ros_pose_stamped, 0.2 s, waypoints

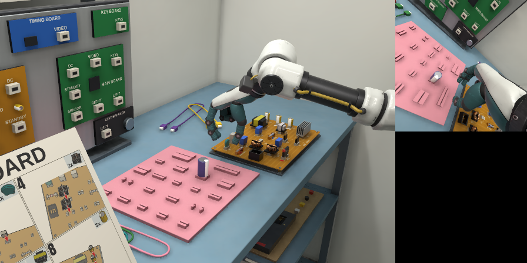R 520 -295 96, -1 -4 -100, 93 -37 0, 36, tips 15 21 124, 24 72 125, 7 72 125, -10 41 66, -22 39 60. Base. Camera 420 589 489, 17 -90 -40, -98 -20 3
pose: {position: {x: 0.5203, y: -0.2947, z: 0.0957}, orientation: {x: 0.826, y: 0.563, z: -0.015, w: 0.011}}
gripper: {position: 0.0358}
thumb: {thumb_x: 0.0152, thumb_y: 0.0214, thumb_z: 0.1240}
index: {index_x: 0.0240, index_y: 0.0721, index_z: 0.1253}
middle: {middle_x: 0.0066, middle_y: 0.0722, middle_z: 0.1251}
ring: {ring_x: -0.0097, ring_y: 0.0406, ring_z: 0.0657}
little: {little_x: -0.0217, little_y: 0.0390, little_z: 0.0598}
base: {forward: 0.0000, left: 0.0000, turn_left: 0.000}

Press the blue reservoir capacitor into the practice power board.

pose: {position: {x: 0.5506, y: -0.2561, z: 0.0879}, orientation: {x: 0.826, y: 0.563, z: -0.005, w: 0.003}}
gripper: {position: 0.0357}
thumb: {thumb_x: 0.0155, thumb_y: 0.0209, thumb_z: 0.1240}
index: {index_x: 0.0240, index_y: 0.0724, index_z: 0.1253}
middle: {middle_x: 0.0066, middle_y: 0.0720, middle_z: 0.1250}
ring: {ring_x: -0.0097, ring_y: 0.0406, ring_z: 0.0655}
little: {little_x: -0.0216, little_y: 0.0390, little_z: 0.0598}
base: {forward: -0.0001, left: -0.0001, turn_left: 0.000}
